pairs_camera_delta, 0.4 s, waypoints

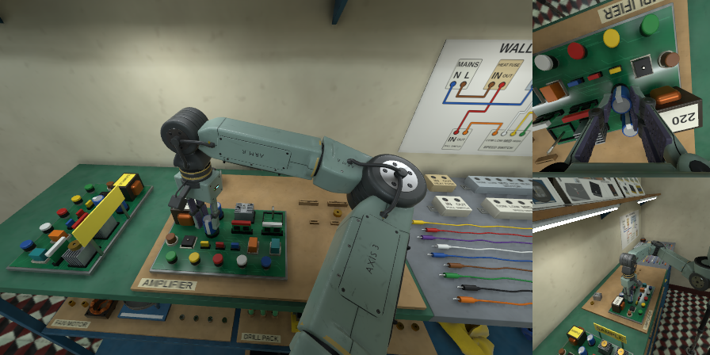R -146 108 551, 0 79 62, -93 -22 28, 28. Base. Head 4 38. Camera 505, 0 -79 -62

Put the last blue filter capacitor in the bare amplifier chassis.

position x=+2 y=-1 z=+2 rotation rx=+0.0 ry=+0.2 rz=+0.1 grip=-10 | base forward=-1 left=+0 turn_left=+0.0
